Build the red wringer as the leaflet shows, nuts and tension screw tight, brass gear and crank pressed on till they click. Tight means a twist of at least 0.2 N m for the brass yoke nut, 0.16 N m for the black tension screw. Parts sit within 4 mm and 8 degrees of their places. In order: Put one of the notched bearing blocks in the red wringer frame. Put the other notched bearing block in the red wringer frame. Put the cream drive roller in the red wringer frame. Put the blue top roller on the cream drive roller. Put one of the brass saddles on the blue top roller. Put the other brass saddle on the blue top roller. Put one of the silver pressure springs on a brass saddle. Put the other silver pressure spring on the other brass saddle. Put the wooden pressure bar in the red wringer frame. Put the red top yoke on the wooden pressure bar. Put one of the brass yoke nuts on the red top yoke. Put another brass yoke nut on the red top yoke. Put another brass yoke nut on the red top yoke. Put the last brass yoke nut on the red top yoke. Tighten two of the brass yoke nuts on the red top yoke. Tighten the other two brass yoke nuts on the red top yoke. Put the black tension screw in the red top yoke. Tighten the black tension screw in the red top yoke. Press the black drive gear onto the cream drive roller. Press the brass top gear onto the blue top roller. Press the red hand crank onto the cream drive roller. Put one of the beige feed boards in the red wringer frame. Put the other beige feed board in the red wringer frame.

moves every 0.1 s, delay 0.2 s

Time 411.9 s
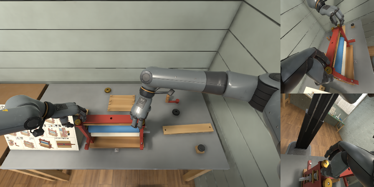C551 R503638324499600500464500407035t516521624i526572625m506573624r487540567e579566308 L429640322500600499424499435035t517479624i526428625m506427624r487460567e374538246 E500550

R499499500500460499500e468497508 L501500499t501492498i500504499m500503499r500500499
R500500499500471499500 L501500499500502500500t500499500i500503500m500502500r500499500
R501503499500485499500 L500500500500510500500t500497500m500505500r500500501
R500504500t500504500i500497500m500497500 L499500501500520501500i500503501r500500501
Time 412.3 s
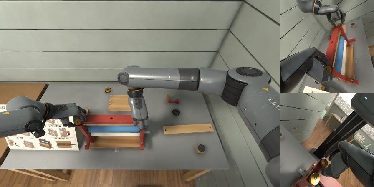C551 R502638324499600500525500403035t516521624i526572625m506573624r487540567e568565311 L429640322500600500424499435026t517474623i525432625m506431625r487460566e375539246 E500550

R500503501t500509500i499492500m500491500 L499500501500530501500t500497500i500503500m500499500
R500502501500500500500t500502500i500499500m500499500 L500500500500536500500t500496499i500504499m500503499r500500499
Rt501509498i500496499m500496499r500500499 L500500500499541499500t501486496i499508497m500507497r500500497
Rt500502500i500497500m500497500r500499500 L499500501499544500500t502477492i499511496m500513495e504526526
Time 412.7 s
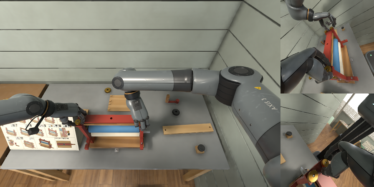C551 R502639324500600500537500407029t516524624i526570625m506570625r487540567e564565311 L428641322499600500409499459020t517471623i525436625m506434625r487460567e374541249 E500550

R501500500500508500500t500504500r500500501 L500499502500546500500t501476491i499510496r500500497
R502500500500519500500t500497501m500496501r500500501e510499499 L501499502500547501500i499510497m500513495r500500497
R502500500500532500500t501503499m500499499 L501499502500546501500r500500497
R502500499500544500500t502513496i500494498m500495498r500500497 L502499501500546501500r500500497
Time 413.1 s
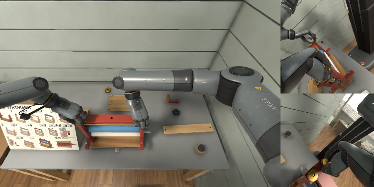C551 R503639324500600500529500404021t516528624i525566625m506565624r487540567e568565311 L428641322501600500405501532014t519468623i525440624m506435624r487460564e377554262 E500550

R502500499500551501500t503523493i499489497m500492496e540503488 L502499501500546501500t499479493i499509497m500511496r500500497
R502500498500552501500t503525491i499488496m500491496r500500497 L502499501500547502500t499480493i499508497m500510496
R502500497500552501500t504524492i499487496m500492497r500500497 L502499501500547502500t499482494i500506498m500509497r500499497e515509524
R502499496500552501500t505524492i499487496r500500497 L502499500500546501500t498484495m500508497
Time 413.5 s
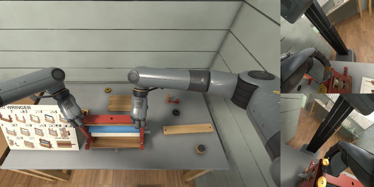C551 R503640324501600500472500404016t515530623i525565624m506561623r487540565e579566307 L427641322501600500441501581014t519469623i525441624m506436624r487460560e382560271 E500550

R501499496500550501500r500500497e538491479 L502499500501539501500t498485495i500505498
R501500497500548500500t507523492r500500497 L502499499501529501500t497486495m500507497r500499499
R501501497501546500500t507520493i499489497m500494497 L503499499500518501500
R500501496501542501500t507518494i499490497m500494498r500501497 L503499498500508501500t497485495r500499499
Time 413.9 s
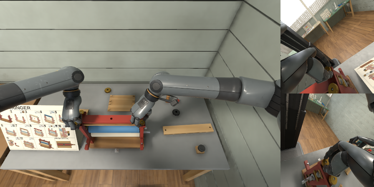C551 R502640324501600500412501452015t514531623i525564624m506560623r487540562e596564298 L427641323501600499503501600015t519469623i525440624m506436624r487459558e386564278 E500550

R500501495500540501500t506517495m500496498 Lt498481494i500506498m500509496r500499499
R499501495500541501500t505517495i499491497r500501498 Lt498480493i500507498m500510496
R499501495501544501500t505516495r500501498
R498501495501547501500i499492498m500497499
